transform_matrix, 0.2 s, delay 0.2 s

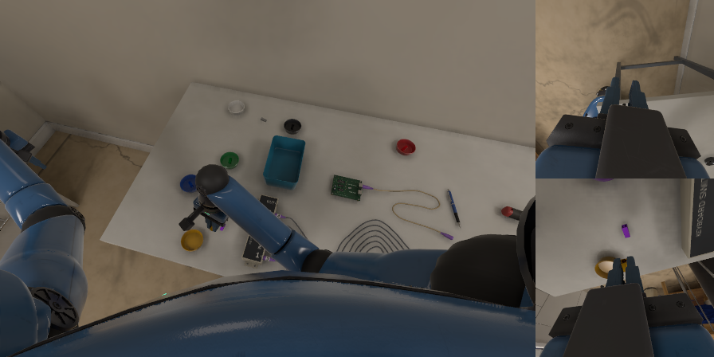R 339 130 76, -14 17 -98, -56 -82 -6, 9. L 526 621 181, 8 7 -99, 80 -60 2, 19. Base. Head -6 62. Camera 94 -6 802, 47 -5 -88, -10 -99 0
right matrix: 0.813 -0.565 -0.141 0.339 -0.542 -0.823 0.171 0.130 -0.213 -0.063 -0.975 0.076; gripper: 0.009
left matrix: 0.595 0.800 0.079 0.526 0.797 -0.600 0.068 0.621 0.102 0.023 -0.994 0.181; gripper: 0.019
base: 0.000 0.000 0.000
head: -0.104 1.082

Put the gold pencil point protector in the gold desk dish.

right matrix: 0.825 -0.530 -0.196 0.320 -0.515 -0.848 0.128 0.202 -0.234 -0.005 -0.972 0.067; gripper: 0.000
head: -0.101 1.082
